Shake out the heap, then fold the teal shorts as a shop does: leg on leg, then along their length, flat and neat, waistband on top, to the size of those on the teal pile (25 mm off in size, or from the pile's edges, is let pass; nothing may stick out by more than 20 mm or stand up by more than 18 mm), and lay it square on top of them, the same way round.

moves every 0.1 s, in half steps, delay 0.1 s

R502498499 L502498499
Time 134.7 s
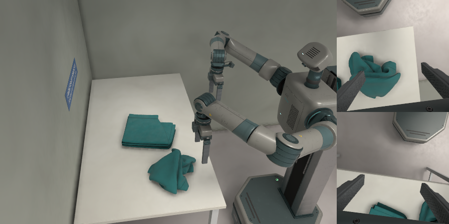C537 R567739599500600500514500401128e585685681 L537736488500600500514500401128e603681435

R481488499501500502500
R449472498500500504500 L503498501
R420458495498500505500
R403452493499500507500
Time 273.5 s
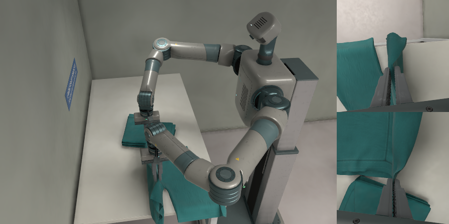C537 R473770546500600500401500486003e494672623 L489751462500600500402500481009e545681398

hold
hold
hold
hold
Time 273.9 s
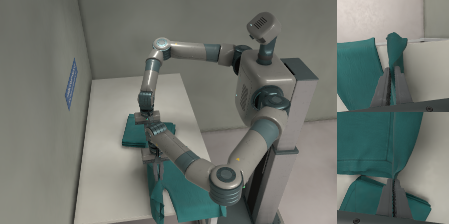C537 R473770546500600500401500486003e494672623 L489751462500600501402500481009e545681398

hold
hold
hold
hold
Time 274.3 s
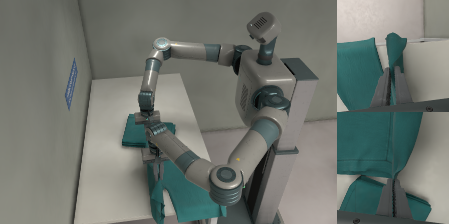C537 R473770546500600500401500486003e494672623 L489751462500600501402500481009e545681398

hold
hold
hold
hold
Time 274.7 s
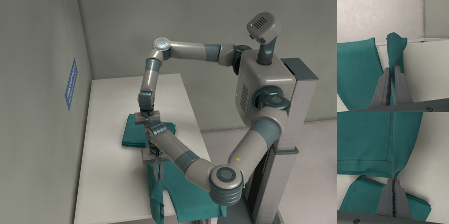C537 R473770546500600500401500486003e494672623 L489751462500600501402500481009e545681398

hold
hold
hold
hold
hold
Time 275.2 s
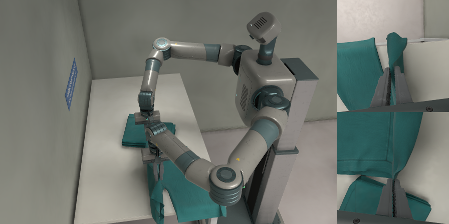C537 R473770546500600500401500486003e494672623 L489751462500600501402500481009e545681398

hold
R503490501 L506484503
R505482502 L508472502
R505476502 L509460504
R506476503 L511458503
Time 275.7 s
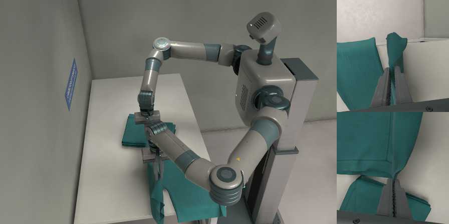C537 R473769546500600500401500486003e495671623 L490749462500600501402500481009e545680398

R506476503 L511456503
R506476503 L510458502
L507470501
L505482502
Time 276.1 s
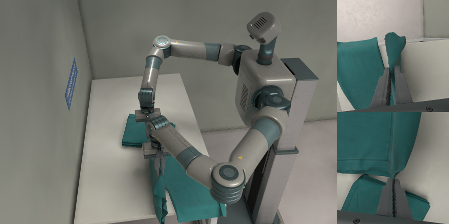C537 R474765546500600500401500486003e495668624 L491742462500600501402500481009e546677397

hold
L502496504
hold
hold
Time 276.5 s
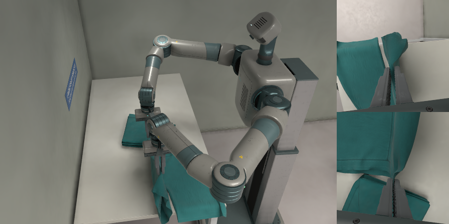C537 R474764546500600500401500486003e495668624 L491741462500600501402500481009e546677397

hold
B499500500
B490499500
B475497500
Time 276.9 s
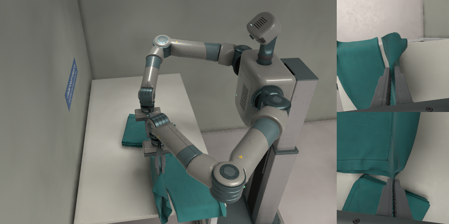C537 R474764546500600500401500486003e495668624 L491741463500600501402500481009e546677397

B461495500
B455494500
B458494500
B470496500
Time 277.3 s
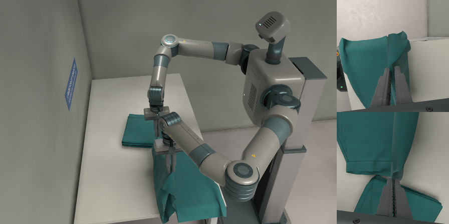C537 R489764549500600500401500486003e509668627 L506741465500600501402500481009e561677400

B487499500
hold
hold
hold
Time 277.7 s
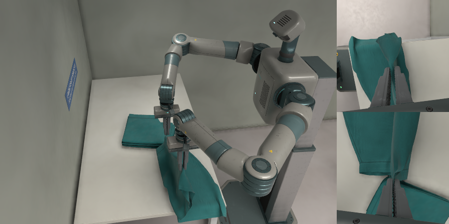C537 R496765551500600500401500486003e517669628 L513741467500600501402500481009e568677402

hold
hold
hold
hold
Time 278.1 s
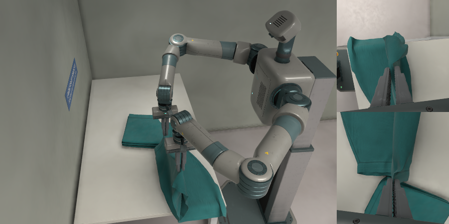C537 R497764551500600500401500486003e517668629 L514741467500600500402500481009e568677401

hold
hold
hold
hold
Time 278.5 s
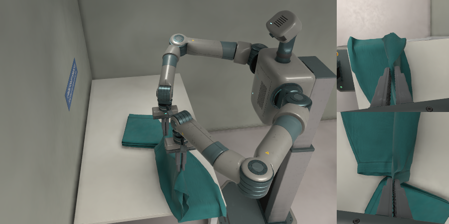C537 R496764551500600500401500486003e517668628 L513741467500600501402500481009e568677401

L504496503
hold
hold
hold
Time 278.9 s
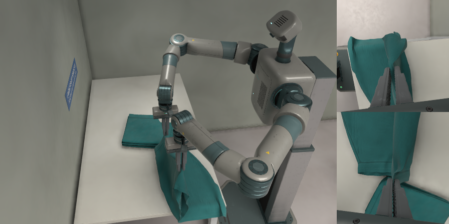C537 R496764551500600500401500486003e517668628 L513741467500600501402500481009e568677401

hold
hold
hold
hold
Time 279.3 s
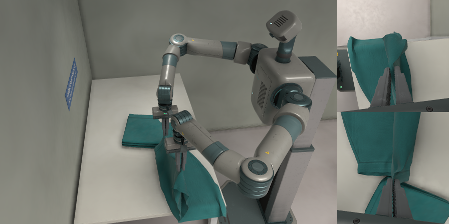C537 R496764551500600500401500486003e517668628 L513741467500600501402500481009e568677401

hold
hold
hold
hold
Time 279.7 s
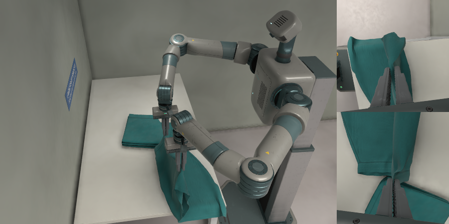C537 R496764551500600500401500486003e517668628 L513741467500600501402500481009e568677401

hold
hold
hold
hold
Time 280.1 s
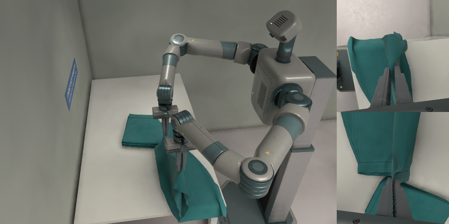C537 R496764551500600500401500486003e517668628 L513741467500600501402500481009e568677401

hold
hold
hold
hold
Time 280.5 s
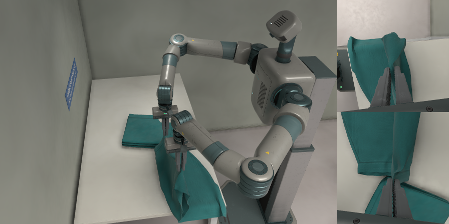C537 R496764551500600500401500486003e517668628 L513741467500600501402500481009e568677401

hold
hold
R511502503500498500500 L516504505
R519508506500496500500 L531510506
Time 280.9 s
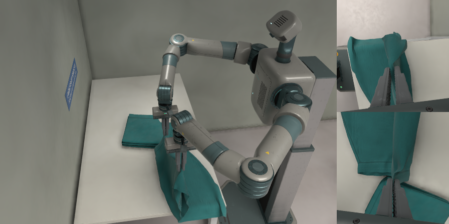C537 R496764551500600500401500486003e517668628 L513741467500600501402500481009e568677401

R524510507 L541516510
R527512508500494500500 L544516510
R527510508500494500500 L545516512
R527512508500494500500 L545516512
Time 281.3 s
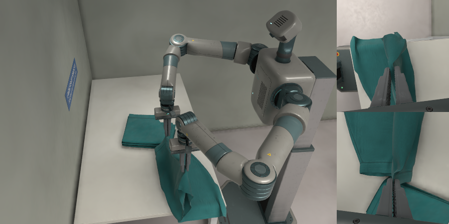C537 R499766551500600500401500483003e517669629 L518743468500600500402500481009e570678400

R527512508500494500500 L546516509
R527512508 L546518509
R527514508500494500500 L546522509
R526516506 L546528509
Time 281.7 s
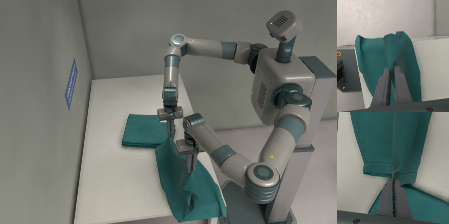C537 R504768552500600500402500480003e517670631 L525747469500600500402500481009e573680398

R524520507500494500500 L543532509
R524520507 L544536510
R524522507500496500500 L544536510
R524522507500496500500 L543536509
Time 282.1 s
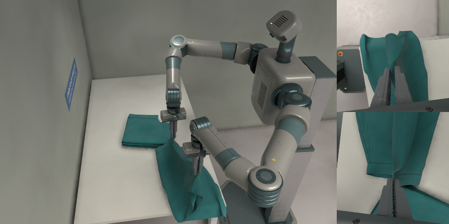C537 R507771553500600500403500478003e517672631 L532752470500600500402500481009e575682397

R525522509500494500500 L543536509
R524520507 L543536509
R523522508500496500500 L541538510
R522526507500496500500 L539542509e506516499
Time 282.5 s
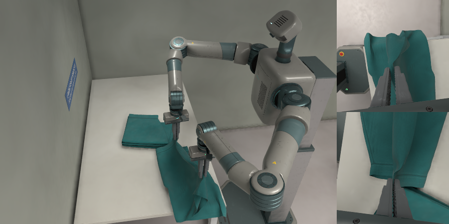C537 R511775554500600500403500475003e517674632 L539758472500600500402500481009e578686396

R520528508 L536544508
R522528507500496500500 L536546508
R522528507 L536546508
R521528505498496501500e500514500 L536546508
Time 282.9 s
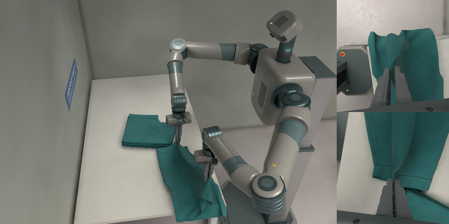C537 R514780555500600500404500473003e517677632 L545766473500600500402500481009e579689395

R521528505 L536546508
R520528508500496500500 L536548508
R517528507 L532548508
R516526505 L529548507
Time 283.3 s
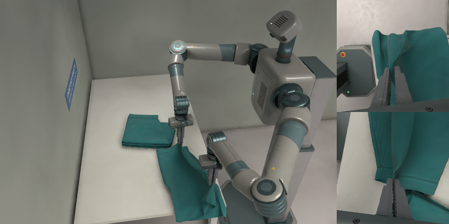C537 R517785555500600500404500471003e517680632 L551774474500600500402500481009e581693395

R514524504500498500500 L526548506
R514524504 L523548506
R514524504500498500500 L523548506
R514524504500498500500 L523548506
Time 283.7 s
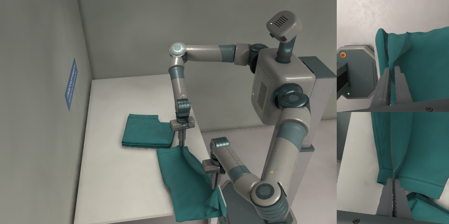C537 R519789556500600500404500470003e518683632 L555782474500600500402500481009e582698396

R511522503500496500500 L522544507
R509524504 L519542506
R509524504498496501500 L514540506
R507524505 L514538504
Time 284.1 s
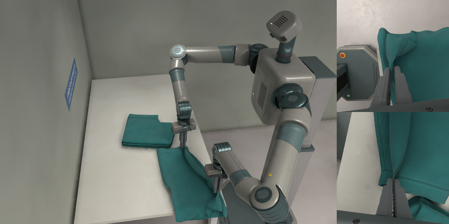C537 R521793556500600500405500469003e518686631 L558790475500600501402500481009e583703396

L509526504
R504508503
L503502501
hold
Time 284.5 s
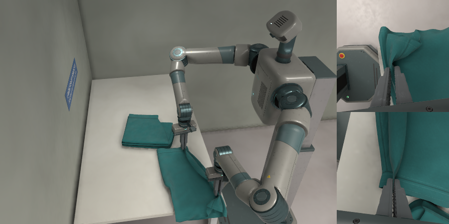C537 R522796557500600500405500468003e518689632 L560795476500600501402500481009e583706397

hold
hold
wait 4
R501498502500500500510
R504498503500500500506 L504498503499500498500
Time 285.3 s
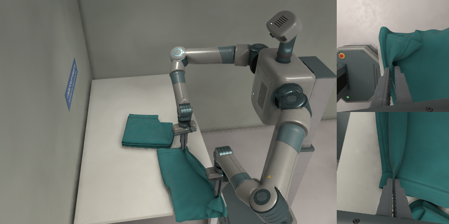C537 R522797557500600500405500468003e518689632 L560795475500600501402500481009e584706397

R508498502500500500504 L508498502501500497510
R511498503 L511498503501500497509
R513498502500500500508 L511498503501500497512
R513498502 L511498503500500496500
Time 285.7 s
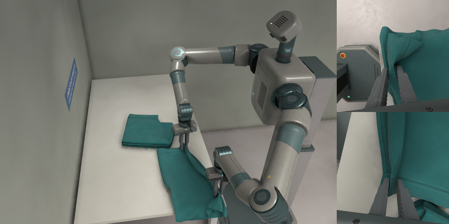C537 R522797557500600500405500468017e518689632 L560795476501600501402501481019e584706397

R514498504500500500505 L511498503500500496507
R514496504 L514496504500500496500
R514494504500500500505 L515492503500500496505
R514490504 L518490504502500495500e495490503
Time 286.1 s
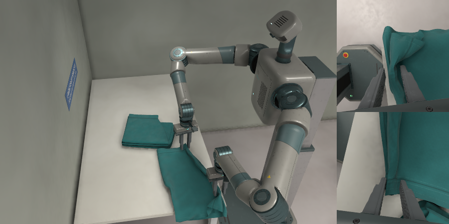C537 R524796557500600500405500468031e518689632 L562795476504600501402504481034e583706397

R514490504 L518490504501500493500
R516490505 L522490504501500493500
R519492506 L524490503500500491500
R520494508 L529492503502500490500
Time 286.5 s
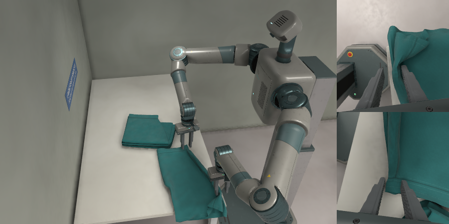C537 R526795557500600500405500468036e518688632 L565794476507600502402507481039e583704397

R520494508 L529492503502500490500
R523494508 L529492503502500490500
R523494508 L531492504501500488500
R523494508 L529492503501500488500
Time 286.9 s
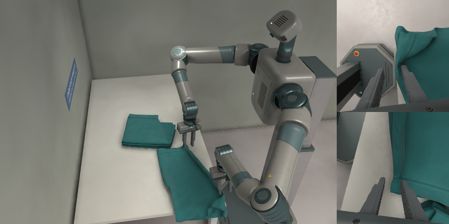C537 R529794558500600500405500468036e518688633 L569793476512599502403513481039e584704396

R522488507500500500512e498488501 L527486504501500488511
R514458504 L511456503
R504422503500500500512 L495422503502500495521
R498394501 L480396501
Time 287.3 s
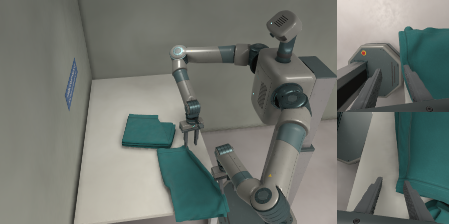C537 R532792559500600500405500468048e518687634 L573790477518598503404519481050e584703396

R494388501500498500503 L474390503501498497500
R489402497500486500500 L470404507497488499500
R483420493500472500503e502436499 L465424512496478502505
R477436492500462500500e502442495 L463438515495470507500e473468510
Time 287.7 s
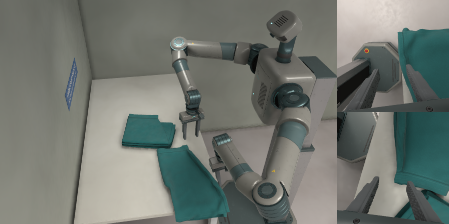C537 R531775559499600500406499466063e518675636 L569774477519598504404520479060e582695395

R476442488500458500503 L461444516496466509503
R476442488500458500500 L461444516494464510500
R476442488500458500503 L464446517494464510503
R476444488500458500500 L464446517494464510500
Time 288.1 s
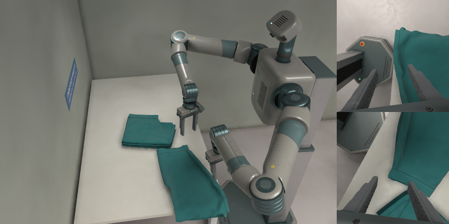C537 R527765557500600500416500446069e519665635 L562764479515599504409515462068e578690396

R474444489500458500500 L461446516494464510503
R476444488500458500500 L461446516496464509500
R476444488500458500505 L461446516496464509503
R476444490500456500500 L463446515496464509500
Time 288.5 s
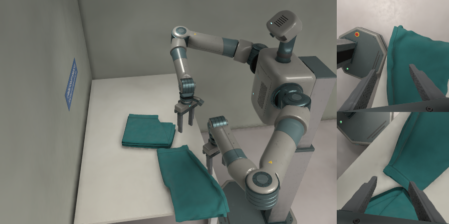C537 R523756555500600500431500428072e519660635 L556756481508600503418509443074e574686398

R476444490500456500503 L463446515493464508500
R474444489500458500500 L463446515494464510500
R476446490500460500500 L465448514493466508500
R485460492500472500500e503478494 L474462511497476506500
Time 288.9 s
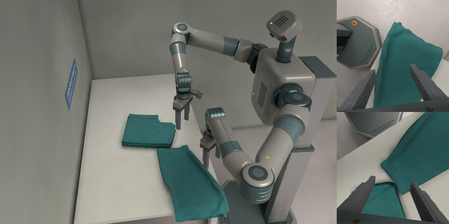C537 R518747553500600500451500413080e520655634 L549747483503600501431503427077e569682401

L488478507497486504503
hold
hold
hold
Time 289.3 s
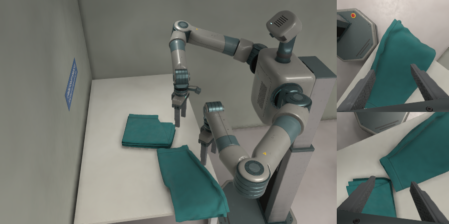C537 R516742551500600500462500408080e521652633 L546742484500600500440500420080e566679403

L502498504
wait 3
R484510470500490500500 L508512511500486500500
R465524439500480500500 L513528520500472500500e484512513
R451534413500472500500 L520540528500460500500
